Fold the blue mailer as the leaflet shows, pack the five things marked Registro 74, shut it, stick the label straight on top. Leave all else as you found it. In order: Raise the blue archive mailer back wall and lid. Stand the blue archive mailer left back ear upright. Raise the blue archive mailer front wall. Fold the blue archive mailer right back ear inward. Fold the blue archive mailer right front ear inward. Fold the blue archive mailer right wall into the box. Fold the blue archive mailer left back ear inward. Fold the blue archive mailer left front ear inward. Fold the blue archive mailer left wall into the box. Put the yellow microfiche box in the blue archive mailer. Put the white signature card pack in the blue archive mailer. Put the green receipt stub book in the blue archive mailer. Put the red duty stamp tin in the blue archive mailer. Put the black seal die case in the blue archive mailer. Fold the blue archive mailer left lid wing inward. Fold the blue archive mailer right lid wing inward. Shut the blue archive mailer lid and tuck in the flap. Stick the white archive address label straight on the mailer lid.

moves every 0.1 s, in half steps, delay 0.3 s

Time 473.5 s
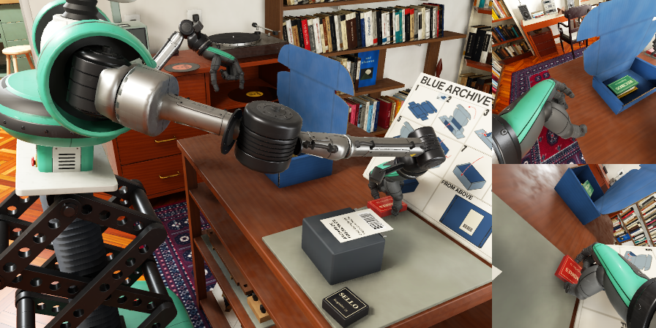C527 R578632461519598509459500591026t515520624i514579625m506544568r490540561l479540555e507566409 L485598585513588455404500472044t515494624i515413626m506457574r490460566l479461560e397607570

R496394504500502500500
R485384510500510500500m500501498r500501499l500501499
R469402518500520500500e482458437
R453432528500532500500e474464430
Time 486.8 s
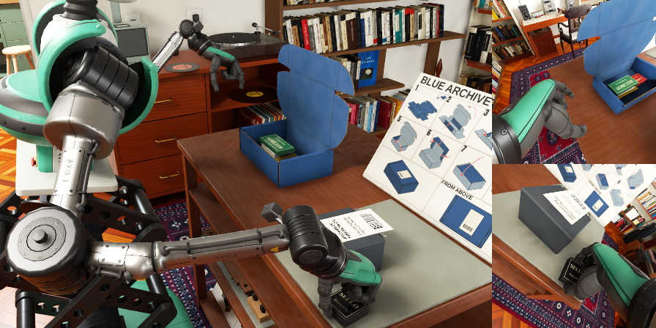C527 R538632386500600501584499554030t515518624i515582625m506544569r490540561l479539555e435585364 L485598585513588455404500472044t515494624i515413626m506457574r490460566l479461560e397607570

R499476498e501480488
R499430498t502525494m500500497r500501498l500501498e503460479
R502392508e507460479
R502380521500502500500e515472486
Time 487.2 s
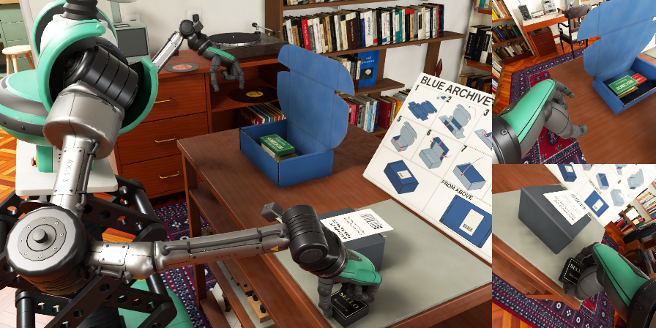C527 R538632386500600500584500554030t515518624i515581625m506544566r490541558l479540553e435585364 L485598585513588455404500472044t515494624i515413626m506457574r490460566l479461560e397607570

R499400547i503473495m500501499r500501499l500501499e520480490
R497428580500502500500e523484493
R494460606500502500500e528484493
R493482615500504500500e535482494
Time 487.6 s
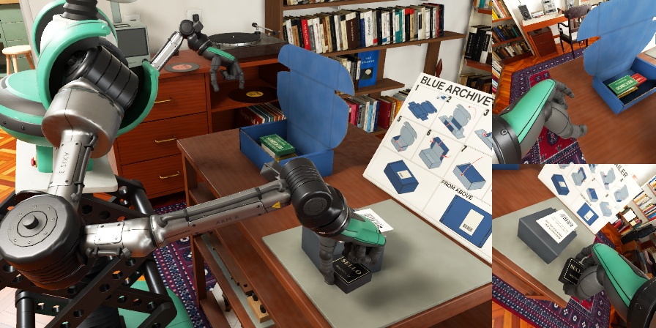C527 R537612389500600500585500553030t515517624i515581625m506544564r490541557l478540551e436579361 L485598585513588455404500472044t515494624i515413626m506457574r490460566l479461560e397608570

R494494619500504500500
R494498619500504500500e556448488
R494498617500504500500e570424488
R492498618502504499500e583412497
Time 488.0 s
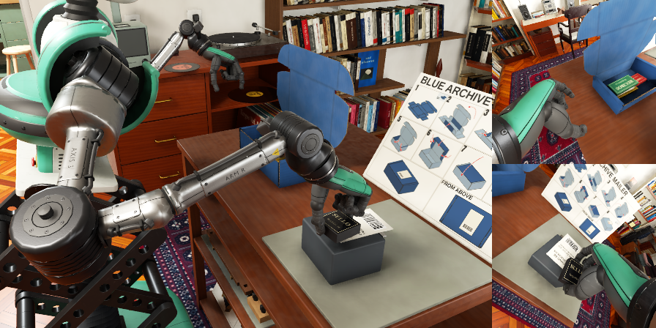C527 R536605410500600499586500551031t515517624i516581625m506545563r490542556l478541551e442575359 L485598585513588455404500472044t515494624i515413626m506457574r490460566l479461560e397608570

R493498620502504499500e597414510
R492500623502504499500e605426528
R494498622502504499500
R493496620502504499500
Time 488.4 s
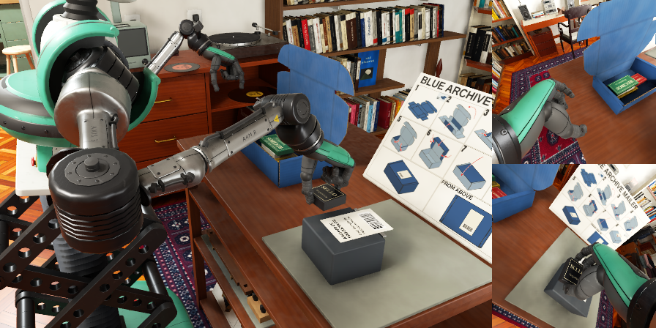C527 R534605437500600499587501549031t515517624i516581625m506545563r490542556l478541551e461557358 L485598585513588455404500472044t515494624i515413626m506457574r490460566l479461560e397608570

R493498620502504499500
R493498620502504499500
R494498619502504499500
R493498620500504500500e585454612
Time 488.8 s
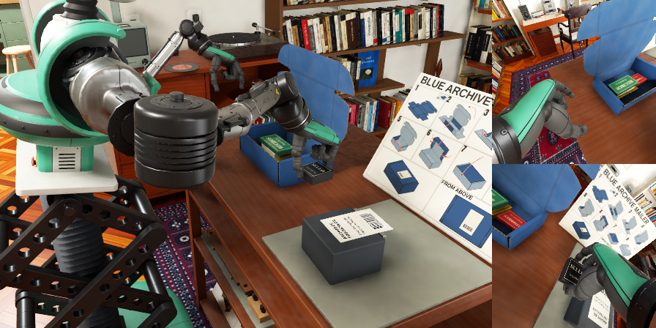C527 R533605458500600499588501547031t515517624i516581625m506545563r490542556l478541551e478547365 L485598585513588455404500472044t515494624i515413626m506457574r490460566l479461560e397607570

R493498620500504500500e573462620
R493496620501504497500e560472624
R491502621502504499500e547482622
R492506618502504499500e536488625
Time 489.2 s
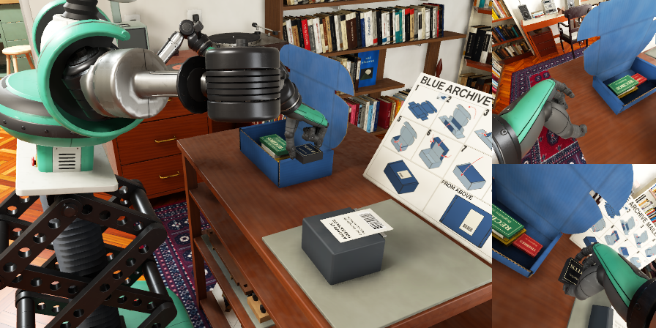C527 R532605482499600499590501544031t515517624i516581625m506545563r490542556l478541551e498537386 L485598585513588455404500472044t515494624i515413626m506457574r490460566l479461560e397607570

R493528606t503526494r499501499
R494560583502502499500
R497584553
R500590522e508546543
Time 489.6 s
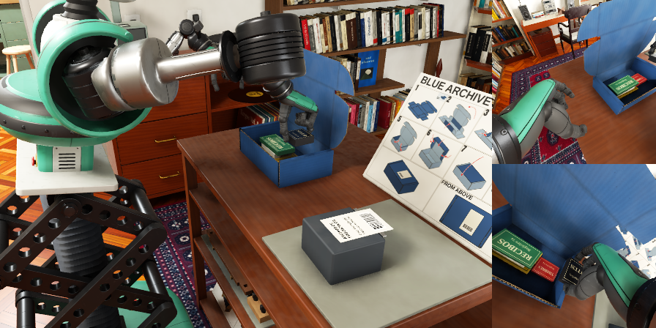C527 R530607507500600500591501542031t515517624i516581625m506545563r490542556l478541551e508532411 L485598585513588455404500472044t515494624i515413626m506457574r490460566l479461560e397607570

R501580502499500498500e504538527
R500562496e503530514
R501540497t501513498i500486499e501522506
R499518498502500499500t500501500i500499500e501510502
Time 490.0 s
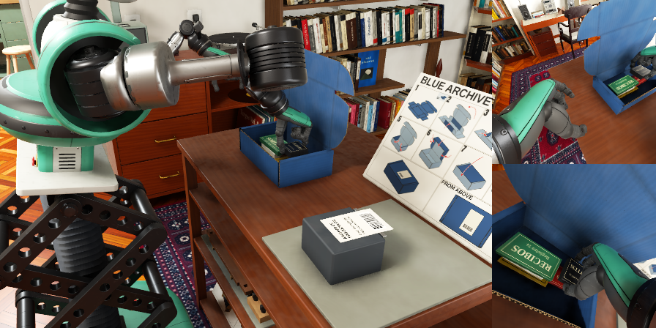C527 R529623517499600500591501541031t516517624i516581625m506545563r490543556l478541551e511540427 L485598585513588455404500472044t515494624i515413626m506457574r490460566l479461560e397607570

Rt500499500i500501500
Rt500498500i501501500
Rt500498500i500501500
Rt500497500i500502500
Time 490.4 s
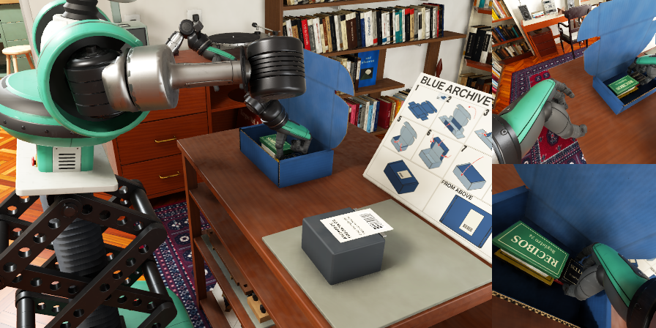C527 R529630517500600500591500541032t516516625i515582625m506545563r490543556l478541551e511544429 L485598585513588455404500472044t515494624i515413626m506457574r490460566l479461560e397607570

Rt500489500i500508500m500499504r500499504l500499503
Rt499489500i499509500m500498507
Ri499506500m500498508r500498507l501498506
Ri499500500m500500506l501499504
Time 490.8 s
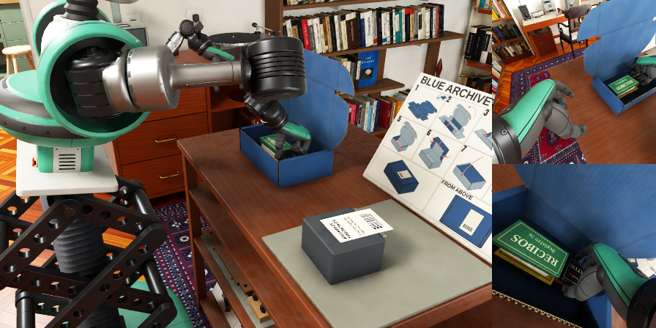C527 R529630516500600500591500541036t516514625i516585625m506545563r490543556l478541551e511544429 L485598585513588455404500472044t515494624i515413626m506457574r490460566l479461560e397608570

Ri500497500m500501504r500500504l501500502
Rm500501503r500500502l500500502
Ri500499500r500500502
Rl501499502
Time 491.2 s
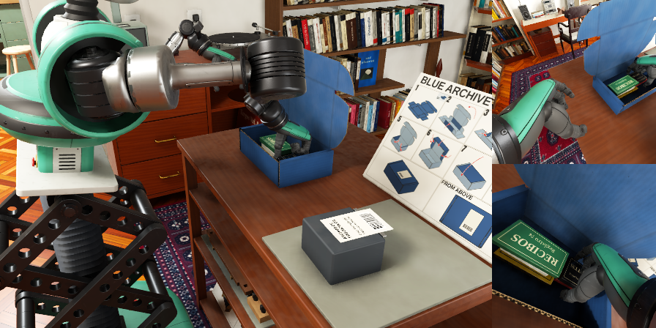C527 R529630516500600500591500541049t515503625i515591626m506543572r490541563l478539557e511544429 L485598585513588455404500472044t515494624i515413626m506457574r490460566l479461560e397608570

Rt500501500r500500502l501500502
hold
Rr500499501l500500501e501534484
Re499570471
Re494588465
Re488588470
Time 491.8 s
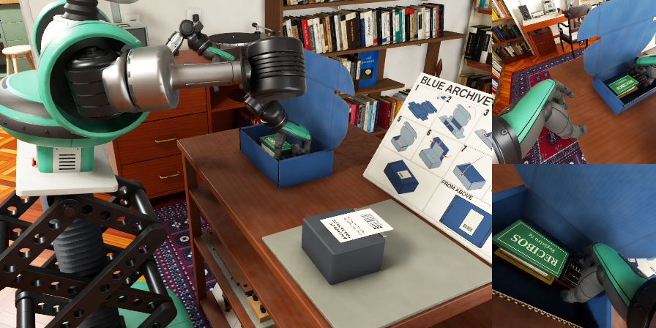C527 R529630516500600500591500541048t515504625i515590626m506544574r490541566l479539559e511544429 L485598585513588455404500472044t515494624i515413626m506457574r490460566l479461560e397608570

Re482588478
Re478588482
R500502500500500500500e473586487
Re468584494
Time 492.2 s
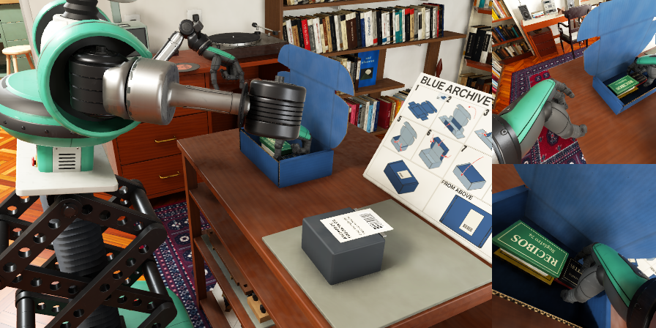C527 R529630516500600500591500541048t515504625i515590626m506544574r490540566l479539560e510559423 L485598585513588455404500472044t515494624i515413626m506457574r490460566l479461560e397607570

Re463582498
R497500499e457580504
Re453580508
Re447578515
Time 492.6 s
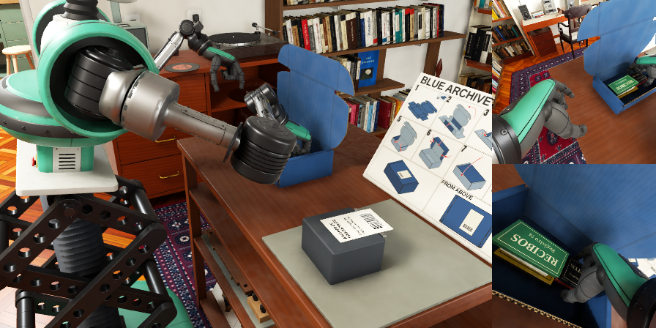C527 R529630516500600500591500541048t515504625i515590626m506544574r490540566l479539560e505577420 L485598585513588455404500472044t515494624i515413626m506457574r490460566l479461560e397608570

R498502501e442576522
Re436570528
Re432566534
R498500501e427562541
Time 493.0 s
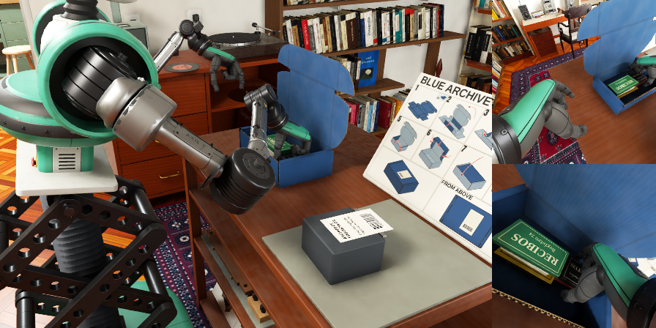C527 R529630516500600500591500541048t515504625i515590626m506544574r490540566l479539560e496593421 L485598585513588455404500472044t515494624i515413626m506457574r490460566l479461560e397608570

Re423556547
Re419548554
Re437532545
hold
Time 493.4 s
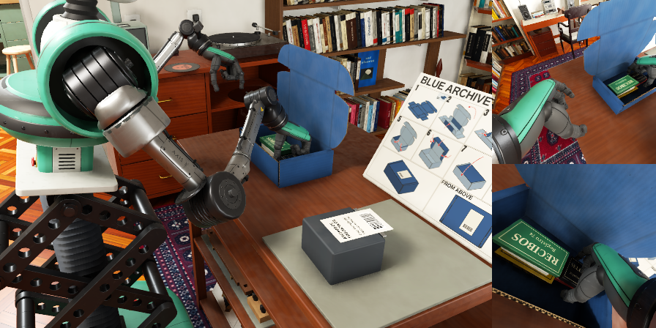C527 R529630516499600500591500541048t515504625i515590626m506544574r490540566l479539560e482607427 L485598585513588455404500472044t515494624i515413626m506457574r490460566l479461560e397607570

R498498501499500498500
hold
hold
hold
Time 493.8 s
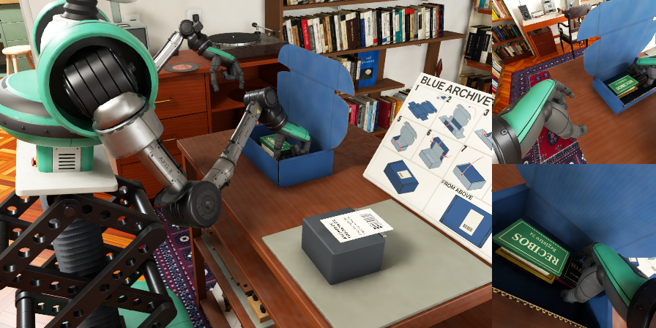C527 R529630516500600500591500540048t515504625i515590626m506544574r490540566l479539560e470613435 L485598585513588455404500472044t515494624i515413626m506457574r490460566l479461560e397608570

R501472502e523488497 L525506501487496496500t500494500i500504500
R503446501e547474492 L549514505475492490500t500489500i500510500
R503430501e564464488 L565518505467492487500t500488500i500511500
R499436498t500502500i500498500e559462488 L565518505467490487500t500489500i500511500
R496450493t500508500i500492500e539474489 L565516505467490487500t500501500i500501500
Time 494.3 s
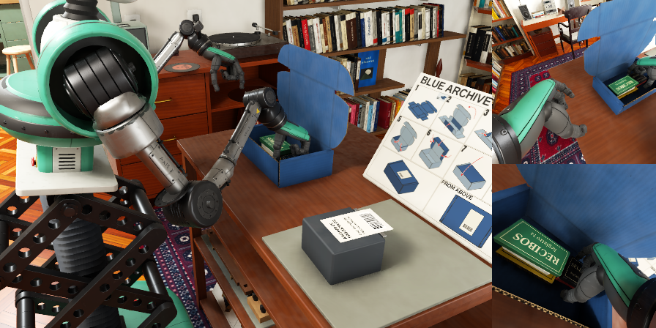C527 R529628516500600500591500540048t515504625i515590626m506544574r490540566l479539560e472613435 L487598585514587453404500472042t515493624i515413626m506457574r490460566l479461560e398608570

R495466485t500511500i500489500 L563516505468490489500t500499500i500503499m500500498r500500498l500500499
R492480479t500511500i500489500 L564518504470490488500t500499500i500504500m500499500r500499500l501500500
R492482479t500510500i500488500 L569520504470490488500m500500501r500499500
R492482479t500509500i500488500 L581522497478492491500t500496500m500500501r500500501l500500501
